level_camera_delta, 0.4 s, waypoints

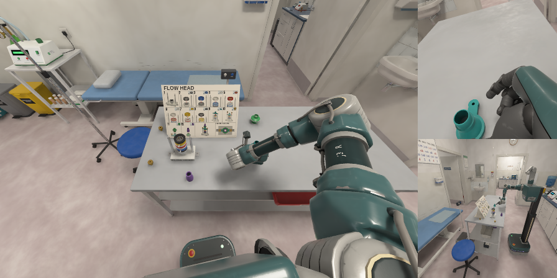R 251 593 411, 19 62 76, 97 1 -25, 42, tips 15 8 125, 15 85 126, 6 44 74, -10 40 66, -22 39 60. Base. Head -10 52. Camera 1515, 0 78 62, 100 0 0

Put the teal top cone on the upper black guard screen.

R510520538500499500494t500505500i500494500m500500500r499500499l500500500 B500500500
